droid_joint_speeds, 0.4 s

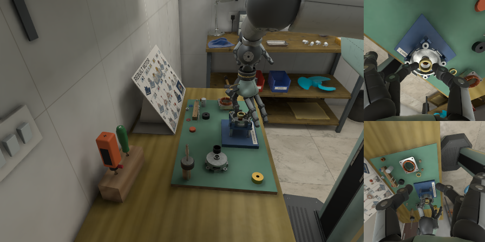R joints 127 57 -125 130 -66 15 -17, 420 -234 1080, 1 18 -98, -100 5 0, 48, tips 0 -34 145, 23 100 132, 0 32 146, -23 100 132. L joints 99 9 -112 107 -68 4 -39, 430 3 966, -1 2 -100, 71 -71 -2, 26, tips 0 25 145, 23 -95 135, 0 -19 147, -23 -94 135. Torso joints 823. Base. Camera 489 771 1459, 19 -79 -58, -98 -20 -4

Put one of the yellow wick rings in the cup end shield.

[0.00, 0.00, 0.00, 0.00, 0.00, 0.00, 0.00, 0.62, 0.000, 0.000, 0.000, 0.000, 0.000, 0.000, 0.000, 0.000, 0.000, 0.000, 0.000, 0.000, -0.03, -0.02, -0.02, -0.05, 0.01, 0.00, -0.03, 0.91, 0.000, 0.000, 0.000, 0.000, 0.000, 0.000, 0.000, 0.000, 0.000, 0.000, 0.000, 0.000, 0.000, 0.000, 0.000, 0.000]
